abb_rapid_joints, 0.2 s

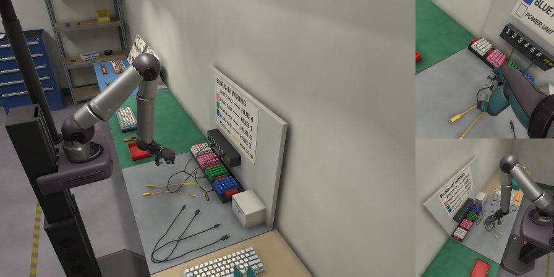R joints 6 53 11 134 -16 -40 3, 392 108 934, -7 20 -98, 97 26 -2, 11, tips 18 29 106, 17 65 108, 7 44 74, -10 40 66, -22 39 59. Torso joints 855. Base. Camera 150 -1076 1838, 31 78 -54, 92 -38 -2
MoveAbsJ [6.0,53.4,11.1,133.6,-16.4,-40.0,3.2], vmax, fine, tool0;
g_MoveTo 10.7;
Set_thumb [17.8,28.8,105.9];
Set_index [17.4,65.2,107.7];
Set_middle [6.6,43.7,74.0];
Set_ring [-10.1,39.9,66.2];
Set_little [-21.6,39.5,59.5];
Set_torso [855.2];
Set_base [0.0,0.0,0.0];

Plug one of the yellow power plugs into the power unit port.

MoveAbsJ [13.0,58.5,11.4,130.3,-38.9,-36.9,0.1], vmax, fine, tool0;
g_MoveTo 10.8;
Set_thumb [18.0,28.3,106.4];
Set_index [17.2,65.3,107.6];
Set_middle [6.6,44.1,73.5];
Set_ring [-10.1,40.0,66.0];
Set_little [-21.1,39.7,58.7];
